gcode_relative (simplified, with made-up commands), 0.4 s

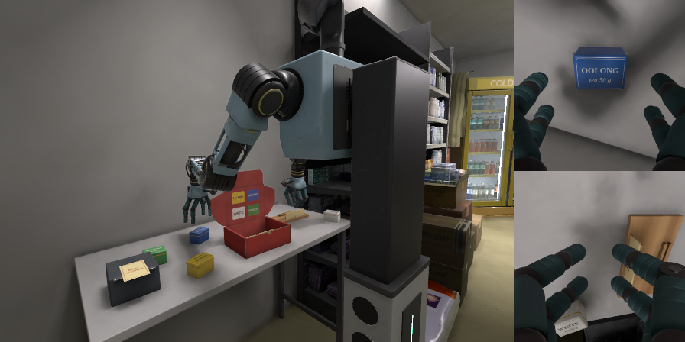R 409 -231 121, 16 -8 -98, 99 2 16, 24, tips 19 -20 131, 19 20 131, -19 20 131, -19 -20 131. L 567 185 108, 4 2 -100, -47 88 0, 95, tips 19 56 131, 19 -56 131, -19 -56 131, -19 56 131. Base. Camera -344 564 398, 79 -60 -11, -61 -79 -3

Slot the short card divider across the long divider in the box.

T1 G91 G1 X56.6 Y-55.3 Z-17.0 A-7.8 B7.1 C-2.4 S24.0
T2 G91 G1 X0.4 Y-0.1 Z-0.2 A0.0 B0.0 C0.0 S95.3
